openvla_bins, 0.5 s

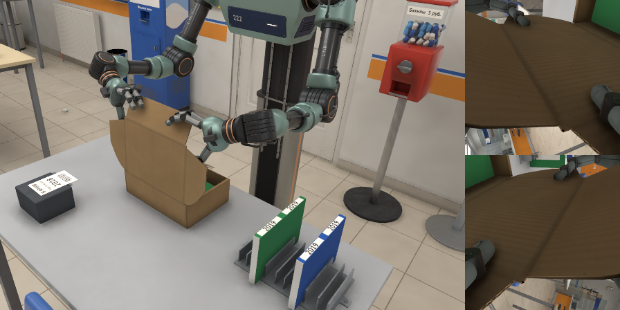R -285 -105 1095, 52 73 -43, 36 -65 -67, 87, tips 0 -52 145, 12 55 146, -12 51 147. L -138 -38 997, -86 12 50, 27 93 25, 88, tips 0 52 146, 12 -55 146, -12 -51 147. Base. Camera 732, 6 -87 -49

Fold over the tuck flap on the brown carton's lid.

130 144 151 100 121 169 177 128 127 128 128 126 128 128 128 128 138 147 146 86 104 133 177 128 128 127 128 131 128 128 128 128 128 128 128
